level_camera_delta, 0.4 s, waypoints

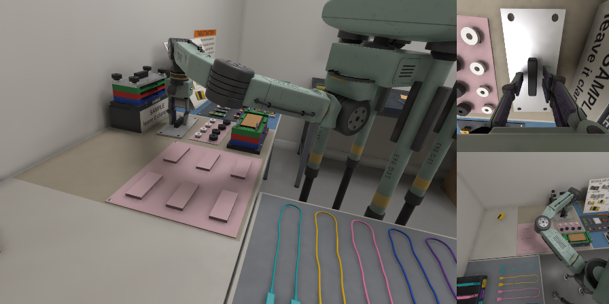R -151 354 911, 0 100 0, -98 0 19, 36. Base. Camera 381, 4 46 89, 100 -9 0

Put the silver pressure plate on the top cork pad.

R500500500500500500464 B500500500
